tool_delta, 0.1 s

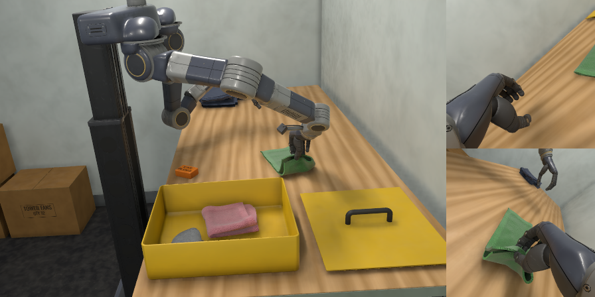R 206 574 1294, -3 98 18, -18 -19 97, 2, tips 17 42 122, 21 60 125, 4 59 125, -13 54 122, -27 56 109. L 141 499 1702, 33 94 -8, -92 34 21, 40, tips 14 -19 124, 21 -75 125, 4 -74 125, -13 -75 122, -28 -77 109. Base. Camera 639, -3 38 93, 100 8 0

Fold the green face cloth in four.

R499520488506500500498t501512495i499489496m500496499r500500500l500500500 L500500500500500500501t500499500i500500500m500501500r500501500l500500500 B500500500
